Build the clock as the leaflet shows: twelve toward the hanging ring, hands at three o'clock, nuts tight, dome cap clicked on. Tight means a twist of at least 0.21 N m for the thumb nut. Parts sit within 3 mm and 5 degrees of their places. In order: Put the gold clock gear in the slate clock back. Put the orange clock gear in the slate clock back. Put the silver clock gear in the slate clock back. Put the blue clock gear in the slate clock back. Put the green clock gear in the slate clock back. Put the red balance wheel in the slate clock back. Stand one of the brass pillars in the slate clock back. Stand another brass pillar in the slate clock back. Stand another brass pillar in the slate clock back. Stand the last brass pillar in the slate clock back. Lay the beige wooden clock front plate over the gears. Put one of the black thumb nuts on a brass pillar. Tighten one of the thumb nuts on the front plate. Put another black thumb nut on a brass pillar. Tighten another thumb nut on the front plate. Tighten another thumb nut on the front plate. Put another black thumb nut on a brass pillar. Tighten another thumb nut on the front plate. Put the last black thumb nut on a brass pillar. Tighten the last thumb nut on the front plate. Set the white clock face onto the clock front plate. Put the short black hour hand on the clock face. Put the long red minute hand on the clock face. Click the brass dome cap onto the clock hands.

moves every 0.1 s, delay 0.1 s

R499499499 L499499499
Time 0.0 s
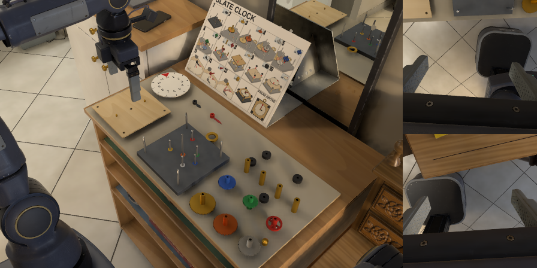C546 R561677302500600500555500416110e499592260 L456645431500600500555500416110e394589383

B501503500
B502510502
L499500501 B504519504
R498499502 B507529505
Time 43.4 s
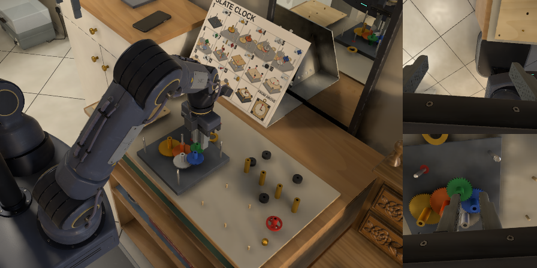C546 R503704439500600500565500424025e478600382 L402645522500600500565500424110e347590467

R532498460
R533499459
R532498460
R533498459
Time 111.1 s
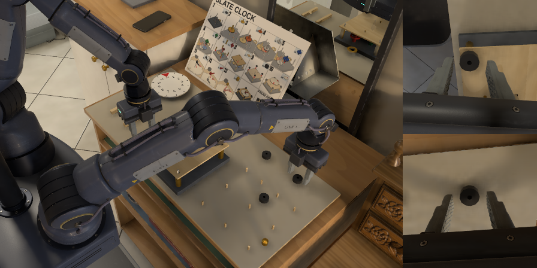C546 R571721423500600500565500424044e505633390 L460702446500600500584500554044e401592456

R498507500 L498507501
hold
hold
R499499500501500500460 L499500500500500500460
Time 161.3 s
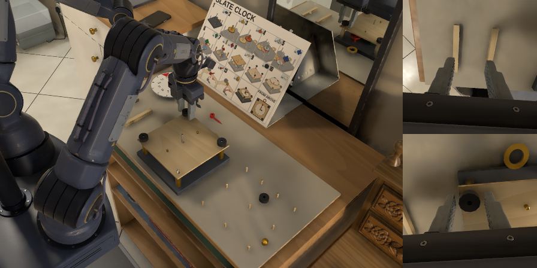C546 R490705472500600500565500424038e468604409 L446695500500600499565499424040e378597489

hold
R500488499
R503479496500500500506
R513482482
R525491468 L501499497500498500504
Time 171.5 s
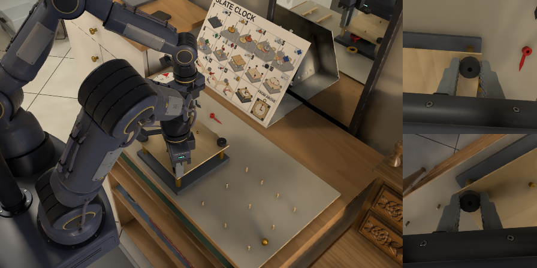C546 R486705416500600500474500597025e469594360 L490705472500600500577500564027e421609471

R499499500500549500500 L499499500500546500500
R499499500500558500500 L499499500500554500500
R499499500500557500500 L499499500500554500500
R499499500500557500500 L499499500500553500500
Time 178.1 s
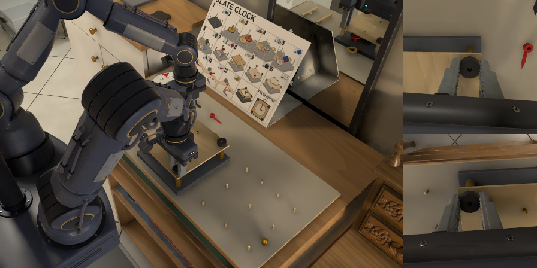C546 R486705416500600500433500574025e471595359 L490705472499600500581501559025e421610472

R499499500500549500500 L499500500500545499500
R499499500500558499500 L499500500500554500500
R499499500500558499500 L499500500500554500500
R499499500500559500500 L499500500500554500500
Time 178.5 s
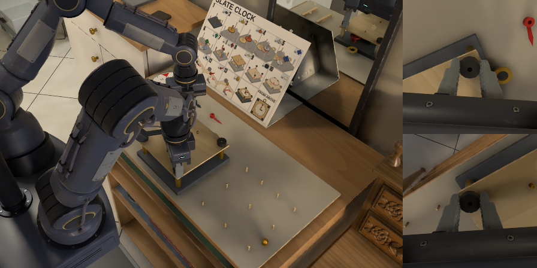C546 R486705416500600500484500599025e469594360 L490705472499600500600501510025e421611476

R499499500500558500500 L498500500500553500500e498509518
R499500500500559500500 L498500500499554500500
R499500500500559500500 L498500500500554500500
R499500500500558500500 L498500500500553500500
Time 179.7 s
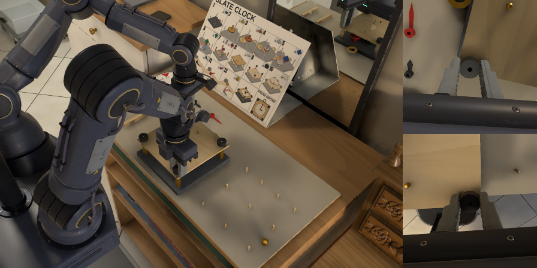C546 R486705416500600500558500419025e464591365 L490705472500600500428500430025e419622493

R499500500500557500500 L498500500501553500500e501513511
R499500500500557500500 L498500500500553500500
R499500500500558500500 L498500500500553500500
R499500500500558500500 L498500500500553500500
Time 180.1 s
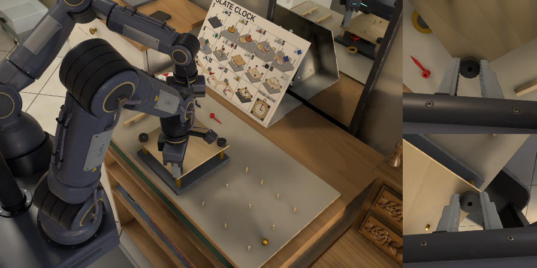C546 R486705416500600500474500404025e461590368 L490705472500600500400500505025e419627498

R499500500500558500500 L498500500500553500500
R499500500500558500500 L499500500500553500500e501512508
R499500500500555500500 L499500500500551500500
R499500500500545500500 L499500500500542500500
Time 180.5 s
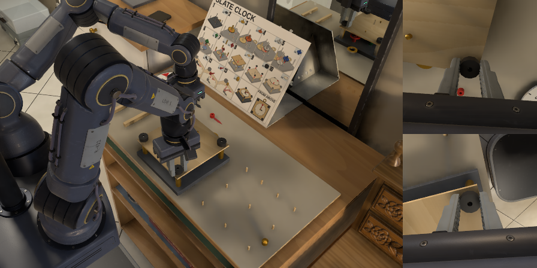C546 R486705416500600500409500459025e459589370 L490705472500600500435500576025e419631501

R499500500500531499515 L499500500500530500514
R499500500500516499509 L499500500500516500509
R499500500500505500500
hold
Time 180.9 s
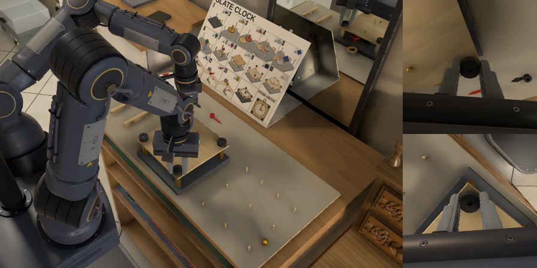C546 R486705416500600500400500508030e457588372 L490705472499600500477500597026e419633502

hold
hold
R499499500500496500500 L499499500500496499500
R499499500500476500500 L499499500500476499500e499498499
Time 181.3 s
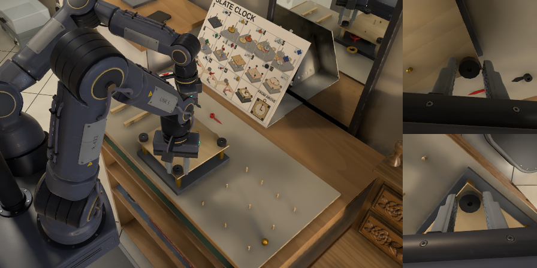C546 R486706416500600500400500509034e457588372 L490705472499600500477500597034e419633502

R499499500500454500500 L499499499500454500500
R499499499500443500500 L499499499500443500500
R499499499500442500500 L499499500500442500500
R499500500500441500500 L499500500500442500500e501492494
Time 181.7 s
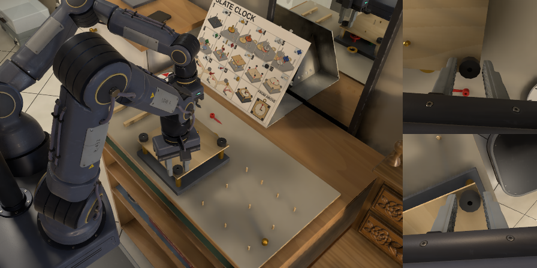C546 R486705416500600500412500453034e459589370 L490705472500600500427500569034e419630500

R499500500500441500500 L499499500500442500500
R499499500500443500500 L499499500500443500500
R499499499500441500500 L499499499500441500500
R499499499500442500500 L499499499500443500500
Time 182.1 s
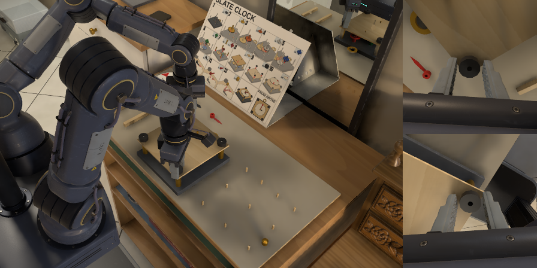C546 R486705416500600500482500402034e462590368 L490705472500600500401500487034e419625497

R499500500500443500500 L499499500500443500500e501492491
R499500500500443500500 L499499500500443500500
R499499500500442500500 L499499500500442500500
R499499500500442500500 L499499499500442500500
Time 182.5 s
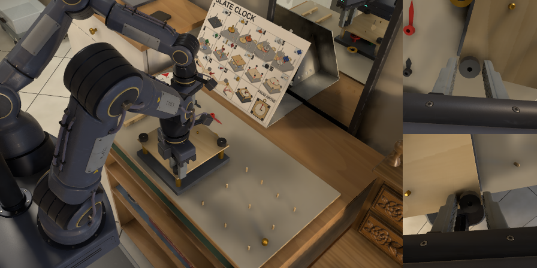C546 R486706416500600500565500424034e464591365 L490706472500600500447500415034e419621492

R499499500499441500500 L499500500500442500500
R499500500499443500500 L499499500500443500500e501493490
R499500500500441500500 L499499500500441500500
R499499499500441500500 L499499500500442500500
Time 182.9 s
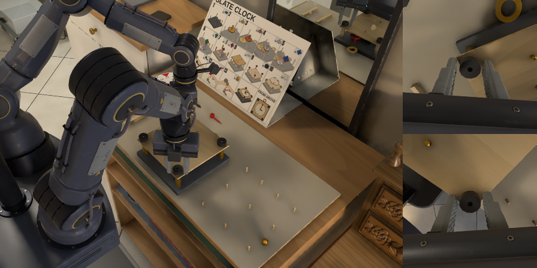C546 R486705416500600500600500501034e466592364 L490705472499600500532500405034e419616486

R499499499500442500500 L499499499500443500500
R499499500500442500500 L499499500500443499500
R499499500500441500500 L499499500500442499500
R499499500500443500500 L498499500500443500500e502495487
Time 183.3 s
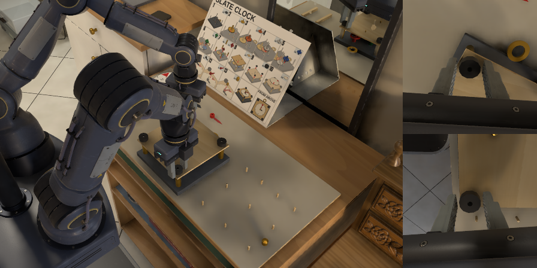C546 R486705416500600500561500579034e468593362 L490705472500600500594500465034e420612479

R499500500500441500500 L499500499500441500500
R499500500500442500500 L499500500500442500500
R499499500500444500500 L499499500500445500500
R499499500500455500500 L499499500500456500500
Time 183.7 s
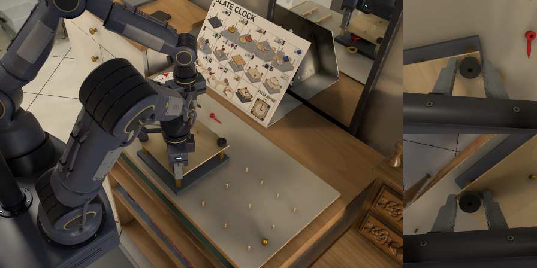C546 R486706416500600500477500597034e470594360 L490706472500600500586500550034e421610473

R499499500500469500466 L499499500500469500466
R499499500500484500500 L499499500500484500500
hold
hold
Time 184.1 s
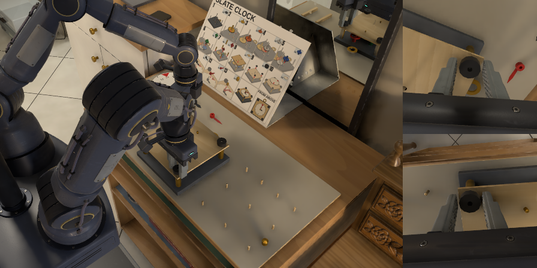C546 R486705416500600500434500575026e471595359 L490705472499600500552500585034e422609468

hold
hold
hold
hold
R499500500500524500500 L498500500500524500500
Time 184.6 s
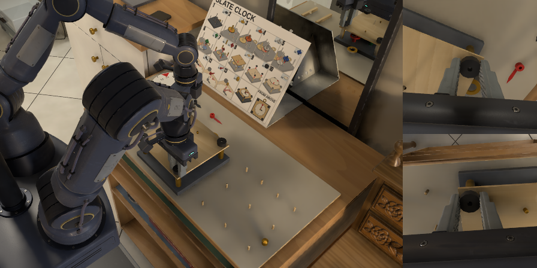C546 R486705416500600500433500575025e471595359 L490705472499600500552500585025e422609468

R499500500500549500500 L498500500500548500500e497505518
R499500500500558500500 L498500500500557500500
R499500500500559500500 L498500501500559500500
R499500500500558499500 L499500501500558500500
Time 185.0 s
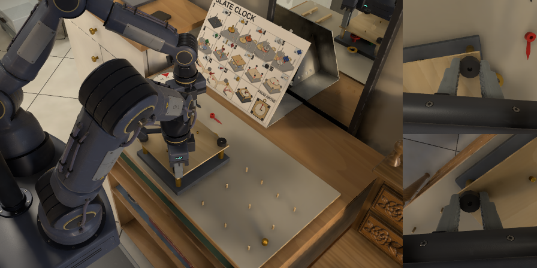C546 R486705416500600500497500600025e470594360 L490705472499600500595500532025e421610473

R499500500500558499500 L499500501500557500500
R499500500500558500500 L499500501500557500500
R499500500500557500500 L499500501500557500500e498509518
R499500500500558500500 L499500501500558500500
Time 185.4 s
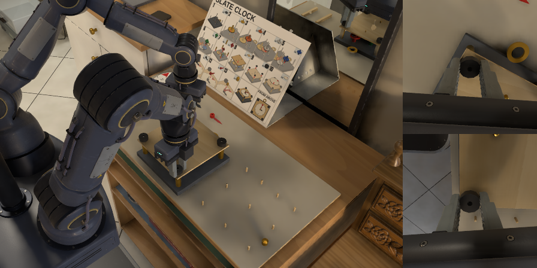C546 R486705416500600500575500566025e468593362 L490705472500600500585501447025e420613480

R499500500500557499500 L499500501500556500500
R499500500500558499500 L500500500500557500500
R499500500500559500500 L500500500500558500500
R499500500500558500500 L500500500500557500500e500513515
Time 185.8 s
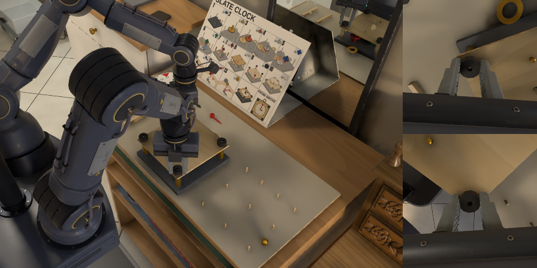C546 R486706416500600500599500484025e466592364 L490705472500600500515500401025e419617487

R499500500500559499500 L500500500500558500500
R499500500500558499500 L500500500500557500500
R499500500500558500500 L500500500500557500500
R499500500500557499500 L499500500500557500500
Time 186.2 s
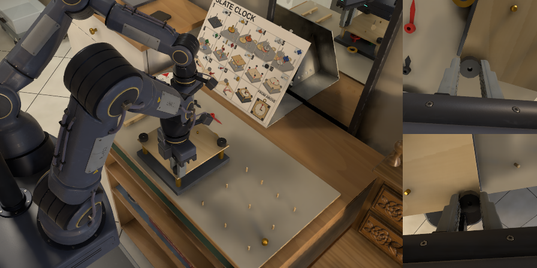C546 R486706416500600500549500413025e464591366 L490705472500600500433500426025e419621492

R499500500500558499500 L499500500500558500500
R499500500500558500500 L499500499500557500500e501514511
R499500500500559500500 L499500499500558500500
R499500500500559500500 L499500499500559500500
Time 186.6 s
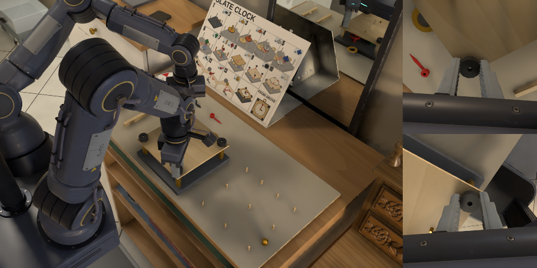C546 R486706416500600500464500407025e462590368 L490705472500600500400500503025e419626497

R499500500500558500500 L499500499500558500500
R499500500500558500500 L499500499500557500500e502514509
R499500500500555500500 L499500499500555500500
R499500500500544500500 L498500500500544500500
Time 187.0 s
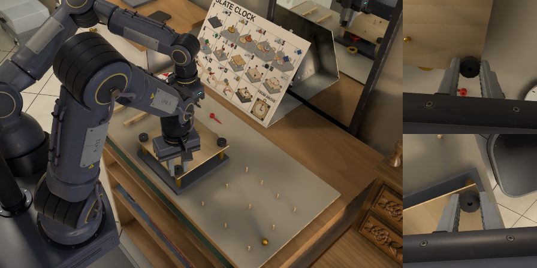C546 R486706416500600500405500468025e459589370 L490706472500600500438500579025e419631501

R499500500500532500514 L498500500500532500514
R499500500500516500509 L498500500500516500509
hold
hold
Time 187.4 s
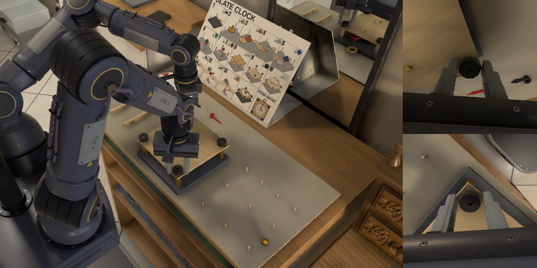C546 R486706416500600501400500508039e457588372 L490706472500600500474500597038e419634502

R499499499
hold
R499499499500496500500 L500499499500496500500
R499499500500476500500 L500499499500476500500
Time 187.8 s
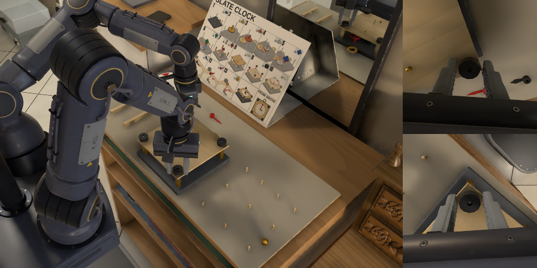C546 R486706416500600500400500507034e457588372 L490706472500600500473500596034e419634502

R499500500500454500500 L499500500500454500500e500493495
R499500500500445499500 L499499499500445500500
R499499500500441499500 L499499500500441500500
R499499499500440500500 L499499500500441500500e500490493
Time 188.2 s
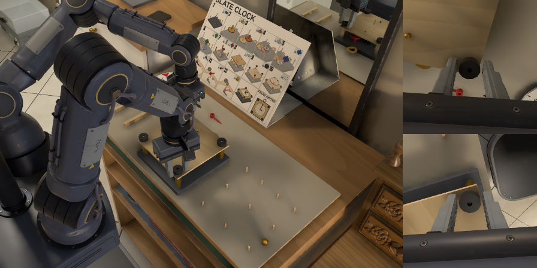C546 R486706416500600500418500443034e459589370 L490706472500600500419500558034e419631500

R499499499500441500500 L499500500500442500500
R499499500500442500500 L499499500500441500500
R499500500499442500500 L499499499500442500500e501490491
R499500500499441500500 L499499499500442500500
